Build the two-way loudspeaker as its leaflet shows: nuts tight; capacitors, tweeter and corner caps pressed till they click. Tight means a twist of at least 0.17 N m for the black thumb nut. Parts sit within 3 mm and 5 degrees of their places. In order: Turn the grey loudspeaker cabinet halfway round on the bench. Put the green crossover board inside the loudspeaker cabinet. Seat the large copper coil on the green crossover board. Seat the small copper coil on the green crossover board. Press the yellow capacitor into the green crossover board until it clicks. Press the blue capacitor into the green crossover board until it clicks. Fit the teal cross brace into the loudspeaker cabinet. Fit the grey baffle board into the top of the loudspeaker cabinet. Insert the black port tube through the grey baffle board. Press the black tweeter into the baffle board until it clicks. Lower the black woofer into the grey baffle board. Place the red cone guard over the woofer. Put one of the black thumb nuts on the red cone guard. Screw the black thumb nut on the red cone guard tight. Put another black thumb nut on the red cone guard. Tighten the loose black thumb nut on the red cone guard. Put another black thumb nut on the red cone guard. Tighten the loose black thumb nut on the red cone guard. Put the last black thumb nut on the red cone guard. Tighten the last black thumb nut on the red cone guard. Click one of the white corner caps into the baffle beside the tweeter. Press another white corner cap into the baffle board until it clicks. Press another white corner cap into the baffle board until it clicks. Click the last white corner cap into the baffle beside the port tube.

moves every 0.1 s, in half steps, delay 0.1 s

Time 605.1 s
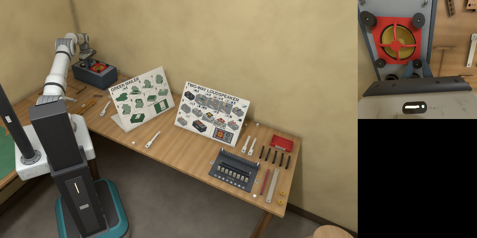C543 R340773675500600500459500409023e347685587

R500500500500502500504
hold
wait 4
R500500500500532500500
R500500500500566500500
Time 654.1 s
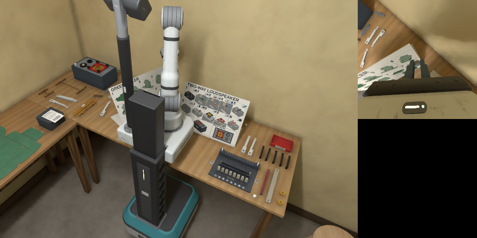C543 R485728629489595530594500533015e494617539

R401520561500484500500
R401524561501484502500
R401528558501484502500
R401530558501486502500
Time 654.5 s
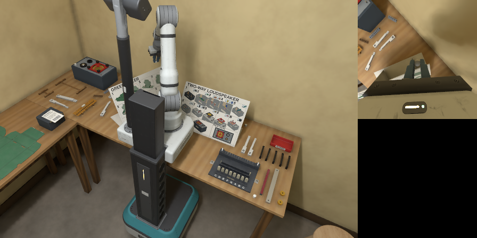C543 R464732641486595529590500544015e487622552

R401532558500486500500
R400534556500484500500
R401536555501484502500
R403536554501484502500
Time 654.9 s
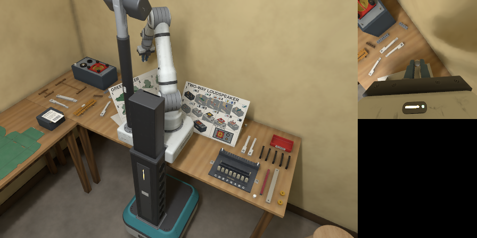C543 R444738652483595527585500553015e477630566

R403536554501486502500
R402538552501486502500
R403540551501484502500
R403540551500484500500
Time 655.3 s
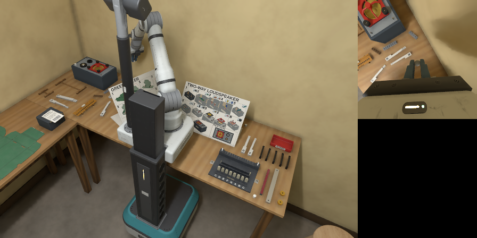C543 R424746662480595525579500562015e466643577

R403540551500486500500
R403542551501486502500
R402542549501484502500
R403540551501484502500
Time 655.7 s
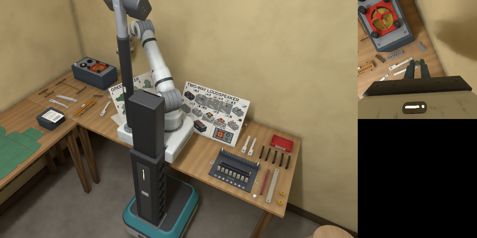C543 R404754672477595523572500570015e455660587

R409538549501486502500
R420534544501488502500
R438526533501490502500
R459516522
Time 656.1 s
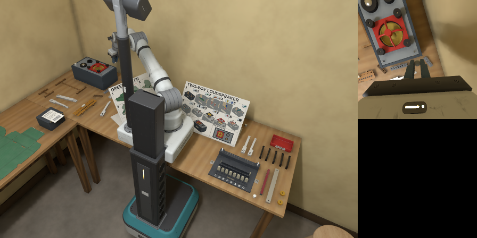C543 R386762682475595520564500576015e446682594

R478508511501496502500
R492502503
hold
hold
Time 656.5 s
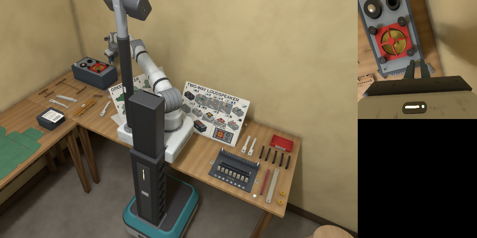C543 R381764684474594520562501578015e445687595

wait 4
R500506500
R499516498
R499526498
R499530498
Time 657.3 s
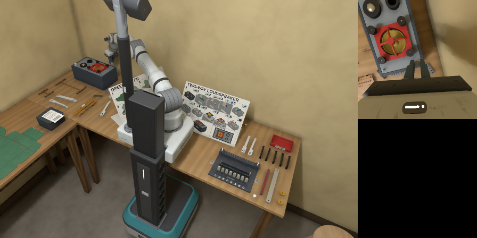C543 R381766684474594520563501578015e444688595

R499530498
R499526498
R500522500
R500518500
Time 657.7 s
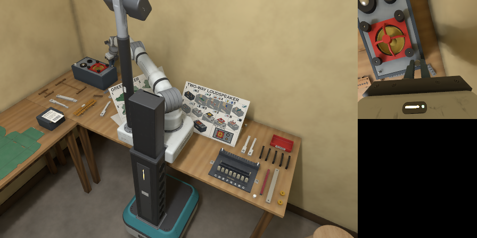C543 R381772683474594520562501578015e444691596

R500512500
hold
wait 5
R500508500
R500516500
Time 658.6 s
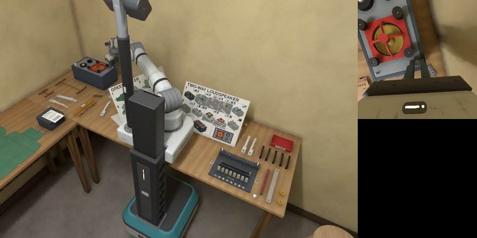C543 R381773683474594520562501578015e444692596

R500522500
R500528500
R500530500
R498530501
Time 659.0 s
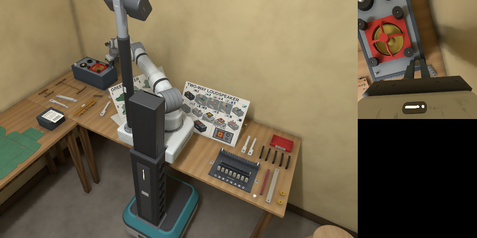C543 R381774683473594521562500578015e444692596

hold
hold
R500522500
R500514500
R500508500
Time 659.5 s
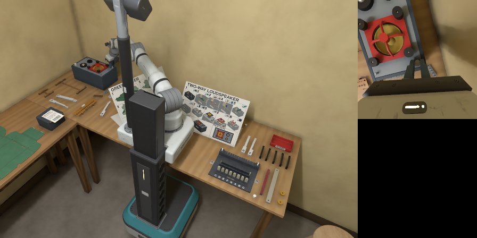C543 R381774683473594521562500578015e444692596

R500504500
hold
hold
hold
hold
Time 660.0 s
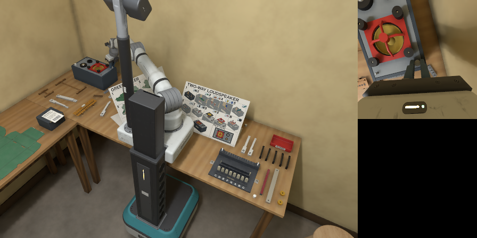C543 R381774683474594520562500578015e444692596

hold
R500504500499502498516
hold
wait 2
R500498500
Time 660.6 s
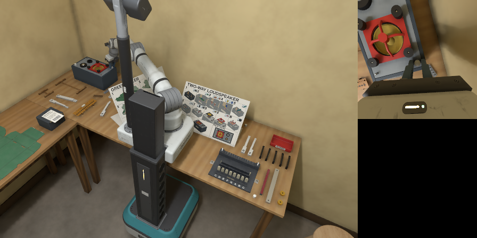C543 R381774683475595520563500578030e443692596

hold
R500494500
R500486500
R502468499
